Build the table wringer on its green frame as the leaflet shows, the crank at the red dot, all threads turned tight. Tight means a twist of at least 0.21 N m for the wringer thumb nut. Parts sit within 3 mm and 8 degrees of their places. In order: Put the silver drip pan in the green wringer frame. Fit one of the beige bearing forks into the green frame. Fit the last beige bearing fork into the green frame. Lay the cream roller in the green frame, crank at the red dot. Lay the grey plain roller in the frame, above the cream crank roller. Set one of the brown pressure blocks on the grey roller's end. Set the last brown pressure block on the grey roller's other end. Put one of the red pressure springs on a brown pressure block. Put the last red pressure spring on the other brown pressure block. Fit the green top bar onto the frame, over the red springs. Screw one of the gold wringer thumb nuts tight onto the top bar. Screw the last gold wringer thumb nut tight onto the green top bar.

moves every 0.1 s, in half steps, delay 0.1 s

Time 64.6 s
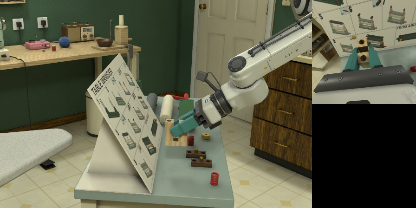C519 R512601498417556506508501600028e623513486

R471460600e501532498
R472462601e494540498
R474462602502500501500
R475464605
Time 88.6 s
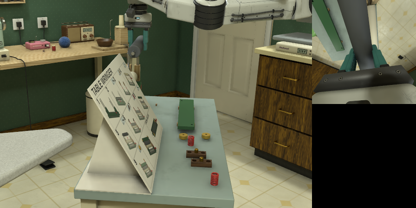C519 R483570613501600500400501508044e540528558

R466522509e495496530
R472530506e496504524
R482528505e499510516
R492516502e500508507
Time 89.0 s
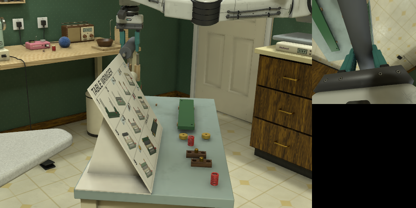C519 R476575615500600500400500508044e539528563

R499502502
hold
hold
R501508498
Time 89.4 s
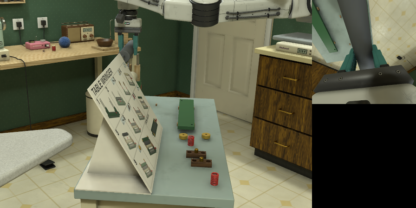C519 R475577615500600500400500508044e539529564

R501524498
R500548500
R500564500
R503566499499502502500
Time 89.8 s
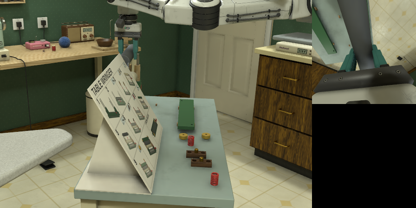C519 R475583615500600500400500508044e539532564

R501554498e502524501
R500538500500500500500e503516502
R500526500e502512504
R500516500e502506501
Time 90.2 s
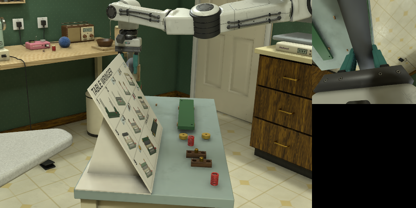C519 R475596615500600499400500509044e540538564

R500514500500500500514e502506501
R500508500e502504501
hold
hold
